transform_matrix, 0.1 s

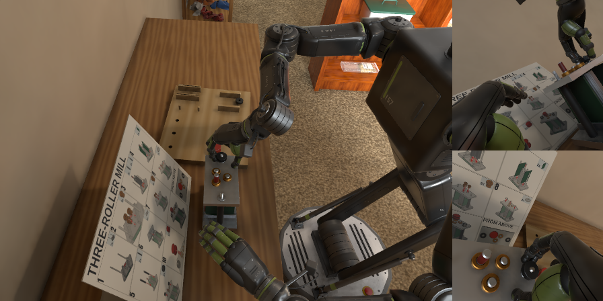R 544 -7 159, 1 0 -100, 79 -61 1, 42, tips 16 20 124, 24 75 126, 8 81 126, -10 41 66, -21 39 59. L 582 208 106, 44 -67 -60, -42 43 -80, 96, tips 15 12 123, 21 -106 124, 4 -106 125, -13 -107 122, -28 -104 102. Base. Camera 667 555 839, -14 -65 -74, -99 16 5
right matrix: 0.609 0.793 0.009 0.544 0.793 -0.609 -0.005 -0.007 0.002 0.010 -1.000 0.159; gripper: 0.042; thumb: 0.016 0.020 0.124; index: 0.024 0.075 0.126; middle: 0.008 0.081 0.126; ring: -0.010 0.041 0.066; little: -0.021 0.039 0.059
left matrix: -0.796 -0.419 0.437 0.582 -0.598 0.434 -0.673 0.208 0.092 -0.798 -0.596 0.106; gripper: 0.096; thumb: 0.015 0.012 0.123; index: 0.021 -0.106 0.124; middle: 0.004 -0.106 0.125; ring: -0.013 -0.107 0.122; little: -0.028 -0.104 0.102
base: 0.000 0.000 0.000

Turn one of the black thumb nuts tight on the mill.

right matrix: 0.611 0.792 0.002 0.527 0.792 -0.611 -0.004 -0.027 -0.002 0.004 -1.000 0.159; gripper: 0.039; index: 0.023 0.074 0.125; middle: 0.006 0.074 0.125
left matrix: -0.796 -0.418 0.438 0.581 -0.599 0.435 -0.673 0.206 0.090 -0.798 -0.596 0.107
